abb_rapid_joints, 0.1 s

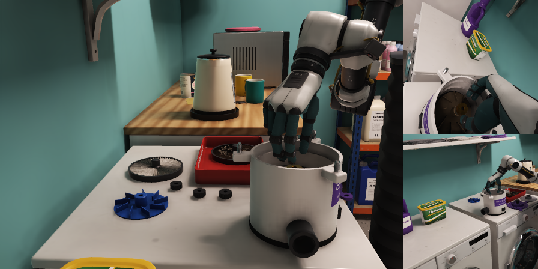R joints 12 9 112 -2 -88 18, 479 -301 148, 0 0 -100, 96 -30 0, 40, tips 15 20 124, 24 74 125, 6 74 125, -10 40 66, -22 39 60. Torso joints 460. Base. Camera 1071 -185 354, -86 -43 -28, -44 90 -3
MoveAbsJ [12.3,9.4,111.7,-1.6,-88.4,17.7], vmax, fine, tool0;
g_MoveTo 39.7;
Set_thumb [14.9,19.6,124.3];
Set_index [23.6,74.0,125.1];
Set_middle [6.0,74.5,125.2];
Set_ring [-9.8,40.2,66.2];
Set_little [-21.5,39.4,59.9];
Set_torso [460.0];
Set_base [0.0,0.0,0.0];

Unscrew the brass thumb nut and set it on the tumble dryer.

MoveAbsJ [10.5,9.1,109.6,-2.0,-84.5,18.0], vmax, fine, tool0;
g_MoveTo 39.8;
Set_thumb [15.1,19.2,124.1];
Set_index [23.7,73.3,125.2];
Set_middle [6.0,74.7,125.2];
Set_ring [-9.9,40.1,65.9];
Set_little [-21.4,39.4,60.0];
Set_base [-0.2,0.1,0.0];
